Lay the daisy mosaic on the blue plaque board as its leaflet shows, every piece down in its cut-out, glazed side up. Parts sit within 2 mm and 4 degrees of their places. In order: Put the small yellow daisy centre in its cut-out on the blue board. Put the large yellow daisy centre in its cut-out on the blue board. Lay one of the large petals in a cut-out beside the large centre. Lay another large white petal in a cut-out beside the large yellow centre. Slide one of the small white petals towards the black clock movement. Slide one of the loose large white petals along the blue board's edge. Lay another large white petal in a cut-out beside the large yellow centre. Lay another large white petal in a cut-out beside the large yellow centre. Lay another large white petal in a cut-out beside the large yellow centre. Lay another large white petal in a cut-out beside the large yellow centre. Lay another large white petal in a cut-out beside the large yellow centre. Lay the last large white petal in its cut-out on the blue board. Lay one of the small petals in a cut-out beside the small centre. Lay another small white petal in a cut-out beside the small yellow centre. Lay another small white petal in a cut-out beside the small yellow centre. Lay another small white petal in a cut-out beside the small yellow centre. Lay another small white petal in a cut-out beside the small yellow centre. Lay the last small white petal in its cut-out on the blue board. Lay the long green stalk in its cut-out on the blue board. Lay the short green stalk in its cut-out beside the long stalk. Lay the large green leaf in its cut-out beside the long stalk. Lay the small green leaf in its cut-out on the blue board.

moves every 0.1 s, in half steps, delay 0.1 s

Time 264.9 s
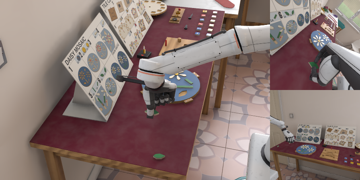C538 R514728513498599489524511596007t524544655i525583658m509562598r486558587l470557578e609629482

R540498548504466501500
R540498548504464501500
R540496548504464501500
R540498548504466501500
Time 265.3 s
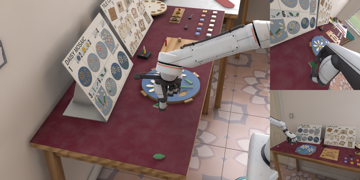C538 R523728525501600491494509599007t524544655i525583658m509562598r486558587l470557578e626626482

R541498550503466502500
R541498550502464501500
R540498548502464501500
R540498548503466502500
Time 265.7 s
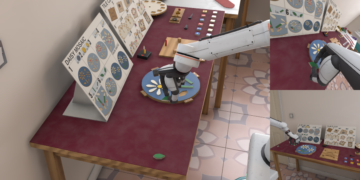C538 R531728534503600492471509595007t524544655i525583658m509562598r486558587l470557578e635625480

R540498548503466502500
R540498548503466502500
R540500548503464502500
R539504546503466502500
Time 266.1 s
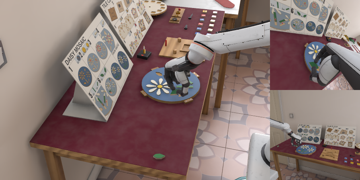C538 R539728545504600494446507584007t524544655i525583658m509562598r486558587l470557578e642626476

R536510543503470502500
R527518535502476501500
R521526526502482501500
R514528514502490501500
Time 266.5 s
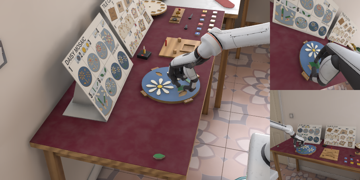C538 R545731553504600496429506570007t524544655i525583658m509562598r486558587l470557578e643626474

R508522506
R502512501
hold
hold
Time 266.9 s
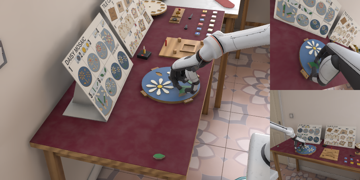C538 R546735555503600496427505569007t524544655i525583658m509562598r486558587l470557578e641626475

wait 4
R500500500
R498500499
hold
hold
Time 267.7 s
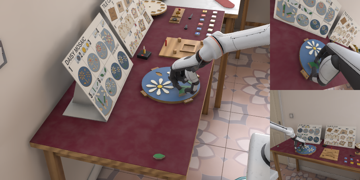C538 R546735554503600496427505569007t524544655i525583658m509562598r486558587l470557578e641626475

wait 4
R502504501494500506500
R503508502489502512500
R503508502492502512500
R502504501
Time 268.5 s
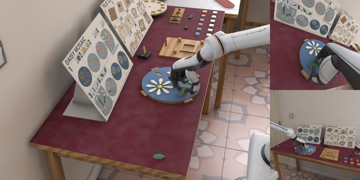C538 R546736554499600492428505569007t524544655i525583658m509562598r486558587l470557578e640626475

R500504500
hold
R503502499501500498500
R503502499502500497500
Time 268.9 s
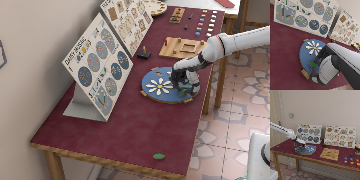C538 R546737555497600491428504569007t524544655i525583658m509562598r486558587l470557578e640626475

R501502498503500495500
R501502498505500496500
R500502500
R500502500501500498500
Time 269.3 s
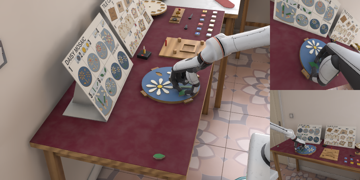C538 R546738554500600494428504569007t524544655i525583658m509562598r486558587l470557578e640626475

hold
hold
hold
Rt500502499i500498499
R500500500500498500500t499500500i500499500
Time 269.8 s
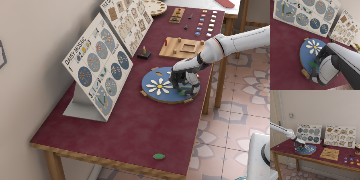C538 R546738555500600494428504569007t524544655i525583658m509562598r486558587l470557578e640626476

Rt500499500i500501500
R501496498500502500500t500498500i500502500
R501488498t500497500i499503500
R500478500t500496500i499503500
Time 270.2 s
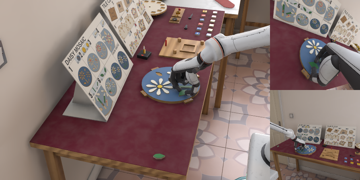C538 R546738554500600494428504569009t524543655i525584658m509562598r486558587l470557578e640626476

R500470500t500493499i499510499m500500503r500500503l500499502
R498468496t500496499
R491468477498506499500t500500499m500500503r500499504l500500502
R485466454498512499500m500500505r500500503l501500502
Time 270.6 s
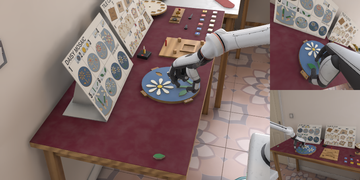C538 R546732554500600494428504570020t524537654i524594657m509562600r486557590l469556580e642626474

R477474434499518497500r500500503l501500502
R470486419499522497500i500499500r500500503l500500502
R467496413498524496500l500500502
R468498408497524498500m500500501
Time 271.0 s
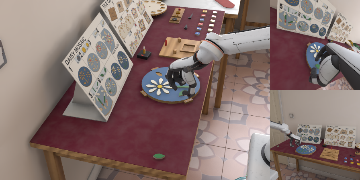C538 R541727539501600494440505580018t524539654i524594657m509562605r486557593l469556583e649627472

R467500406497524498500l501499501
R467502403495524497500l501499501
R465502404495524497500
R464502406495524497500
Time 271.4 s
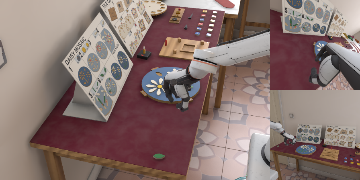C538 R534727518500600493456506590017t524539654i524594657m509562605r486557594l470555584e650626477

R465502404493524496500
R467504406493524496500
R467502406493524496500
R467502406493524496500
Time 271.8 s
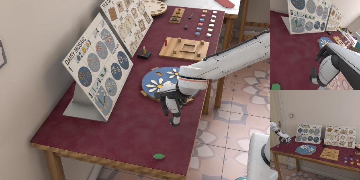C538 R527727498500600492475508596017t524539654i524594657m509562605r486557594l470555584e639625480

R467504406493524496500
R467508406494524498500
R470516412494522498500
R475526423494518498500
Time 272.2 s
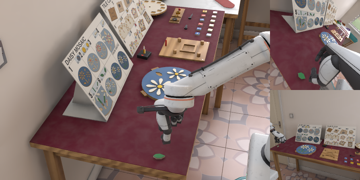C538 R520728477499600490493510599017t524539654i524594657m509562605r486557594l470555584e623626477

R482536444494512498500
R489542466494508498500
R496538485
R501526496
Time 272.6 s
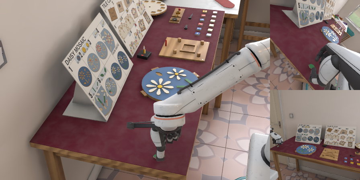C538 R516735467500599488502512599017t524539654i524594657m509562605r486557594l470555584e612629472

R503512499
hold
hold
hold
hold
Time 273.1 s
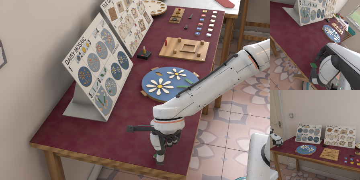C538 R516738466500599487502513599017t524539654i524594657m509562605r486557594l470555584e611629472

hold
hold
R502500504
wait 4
R502498501
hold
hold
R502504501500502500500t501505501i501495500
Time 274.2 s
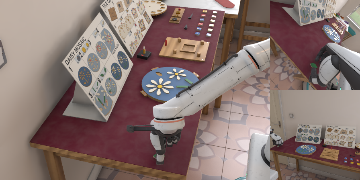C538 R516738466500599487502513599017t524539654i524594657m509562605r486557594l470555584e611629472

R503510499
R503512499i500495500
R503510502t500502500i500495500
Rt500502500i500495500
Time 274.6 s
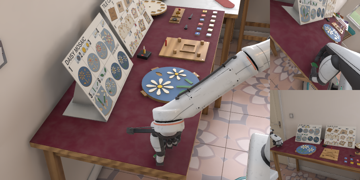C538 R516740466500599487503513599010t525544655i525589657m509562605r486557594l470555584e610630472

R502500501i501495500
Rt500503500i501494500
Rt500504500i501494500
Ri501494500
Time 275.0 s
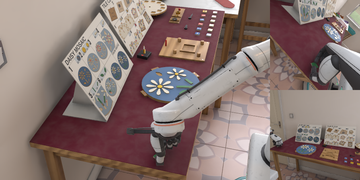C538 R516741466500599487503513599004t525547655i526583657m509562605r486557594l470555584e610630472

Rt500500499i500498499
Rt500502498i500497498m500500497r500501497l500500498
Rm500500495r500500496l501501497
R502498501t500505498i500496498r500500496l501500496
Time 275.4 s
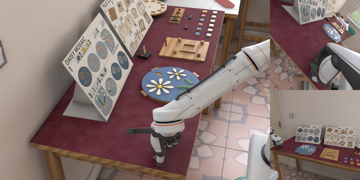C538 R516741466500599487503513599004t525546655i526581657m509562604r486557593l470555583e610630472

R502484501t500504499m500500496r500500496l501501497
R502468504
R501446513500494500500m500500497r500501497l500501498
R502434526500488500500
